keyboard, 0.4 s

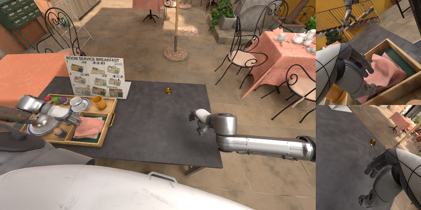R 211 624 311, 0 100 0, -29 0 96, 51, tips 13 17 134, 26 84 135, 7 85 135, -11 43 72. L -510 678 343, 24 97 -2, -97 25 7, 24, tips 15 -31 134, 25 -71 135, 7 -71 135, -11 -43 72. Base. Head 14 54. Camera 1575, 0 81 58, 100 0 0

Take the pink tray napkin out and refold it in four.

L> d2 r33 w2 q3 j5 x1
